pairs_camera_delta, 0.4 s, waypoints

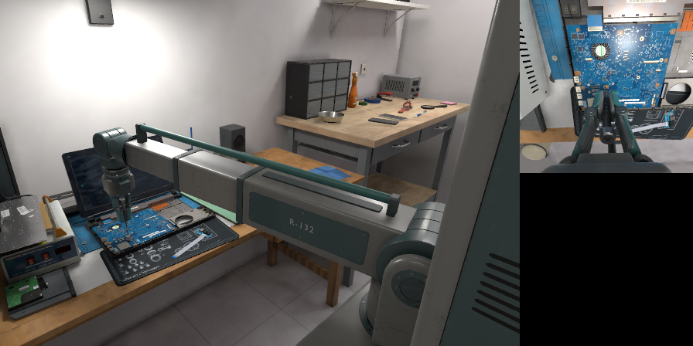R -399 125 975, -3 90 43, 72 -28 64, 10. Base. Camera 576, 1 -92 -38

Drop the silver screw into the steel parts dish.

position x=-1 y=-6 z=-4 rotation rx=+0.2 ry=-0.1 rz=-0.1 grip=-9 | base forward=+0 left=+0 turn_left=+0.0
